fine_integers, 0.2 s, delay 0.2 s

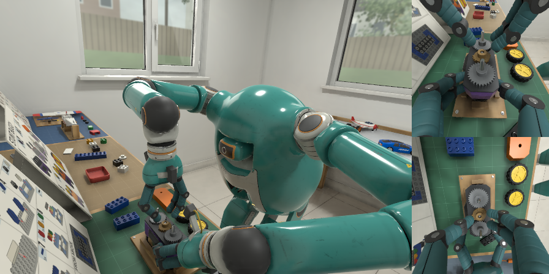R 475 107 914, -6 -1 -100, -100 0 6, 22, tips 0 -20 145, 12 19 146, -12 19 146. L 476 155 856, 0 -82 -58, -100 1 -1, 45, tips 0 32 145, 12 -31 146, -12 -30 146. Base. Camera 710 515 1255, -61 -73 -31, -78 63 6
47453,10664,91423,21884,-21888,-503,2178,0,-1986,14484,1151,1917,14614,-1151,1886,14640,47557,15482,85589,16398,-16571,8542,4534,0,3199,14475,1152,-3053,14618,-1151,-3036,14604,0,0,0

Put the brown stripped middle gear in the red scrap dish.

47687,10801,89313,21944,-21959,-483,2375,0,-2102,14512,1151,2018,14644,-1152,1985,14670,47564,15560,85129,16448,-16570,8491,3032,0,-57,13270,1151,-555,13837,-1152,-548,13835,-1,-15,0
